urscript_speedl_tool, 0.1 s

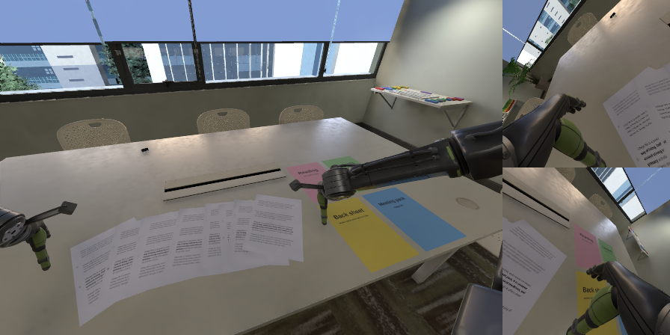R 245 472 449, 15 99 0, 23 -3 97, 96, tips 15 -12 123, 21 106 124, 4 106 125, -13 107 122, -28 104 102. L -567 471 293, -13 99 -8, 69 3 -72, 96, tips 15 12 123, 21 -106 124, 4 -106 125, -13 -107 122, -28 -104 102. Base. Head -17 34. Camera 1358, 0 56 83, 100 0 0

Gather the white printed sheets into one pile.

speedl(in_tool([-0.001, -0.023, -0.017, -0.02, 0.00, 0.00]), a=5) # right
rq_move(0) # right
set_thumb([0.000, 0.000, 0.000]) # right
set_index([0.000, 0.000, 0.000]) # right
set_middle([0.000, 0.000, 0.000]) # right
set_ring([0.000, 0.000, 0.000]) # right
set_little([0.000, 0.000, 0.000]) # right
speedl(in_tool([-0.019, 0.009, -0.001, 0.01, 0.02, 0.00]), a=5) # left
rq_move(0) # left
set_thumb([0.000, 0.000, 0.000]) # left
set_index([0.000, 0.000, 0.000]) # left
set_middle([0.000, 0.000, 0.000]) # left
set_ring([0.000, 0.000, 0.000]) # left
set_little([0.000, 0.000, 0.000]) # left
set_base([-0.011, 0.007, 0.00])
set_head([0.00, 0.00])
